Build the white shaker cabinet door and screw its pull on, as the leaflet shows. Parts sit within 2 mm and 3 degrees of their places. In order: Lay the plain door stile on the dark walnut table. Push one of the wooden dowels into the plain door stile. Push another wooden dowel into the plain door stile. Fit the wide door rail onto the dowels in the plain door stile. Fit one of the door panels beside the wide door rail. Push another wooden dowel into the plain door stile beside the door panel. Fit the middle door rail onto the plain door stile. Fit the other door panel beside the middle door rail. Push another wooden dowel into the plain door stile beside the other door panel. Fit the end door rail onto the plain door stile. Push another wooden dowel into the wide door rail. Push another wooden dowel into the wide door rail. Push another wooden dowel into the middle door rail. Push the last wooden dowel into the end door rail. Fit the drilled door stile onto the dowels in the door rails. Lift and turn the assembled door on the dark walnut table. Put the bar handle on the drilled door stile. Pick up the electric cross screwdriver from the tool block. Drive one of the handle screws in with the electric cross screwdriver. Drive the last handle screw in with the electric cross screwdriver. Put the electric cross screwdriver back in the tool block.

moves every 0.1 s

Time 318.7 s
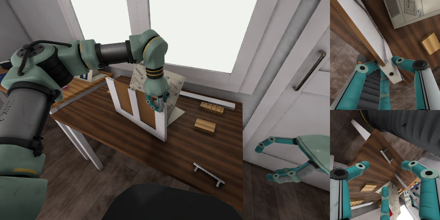C539 R581592295445583511419444515074t500456647i539523647m461523647e645550227 L493582352505600503563494578011t500525645i504494645m493495645e424529327 E511539

R559506480500497491500t500512500i490494500m510494500 L499460499500500500500t500502500i502498500m498498500
R572507476500496488500t500512500i490494500m510494500 L500434499501500499500t500503500i503499499m498499499
R578508472500496487500t500512500i490494500m510494500 L497420496501500497500t500508500i510495500m490495500
R580509472500496487500t500513500i490494500m510494500 L480426487499500492500t500511501i519492501m484492501
R581509472499496487500t500513500i489494500m511494500 L458442477496500485500t500507501m485493502
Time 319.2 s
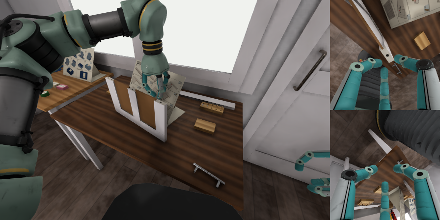C539 R608595286457590509411456511039t500475647i525514647m475514647e645554212 L492560351507600504562493578031t500533646i514489645m484489645e424516321 E511539

R581509473499495486500t500506500i490494500m511494500 L435466467493500477500t500501501i512496501m490496501
R580509473499495486500t500504500i495497500m505497500 L421484461492500472500t500496500
R580509473499495486500 L415495457492501470500t500495500m497499500
R582510472498495486500t500506498i495497497m505497497 L417499456492501470500
R583510472498495486500t500501500i498499500m502499500 L430499461493501474500
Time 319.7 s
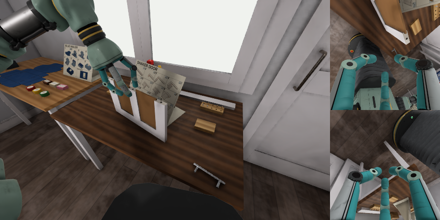C539 R637599277470595506405470506020t500483647i516509647m484509647e644556204 L469552338537593496559480579045t500532646i526485646m474485646e388528306 E511539

R584510472498495486500t500504498i495497498m505497498e500502500 L446499469494501480500i501500500e455530463
R584510473498495486500t500498501i501501501m500500501 L467499481496500488500e469521470
R584510473498495486500i501501501 L483499490
R582511474498495486500
R578510474498495487500t500499500
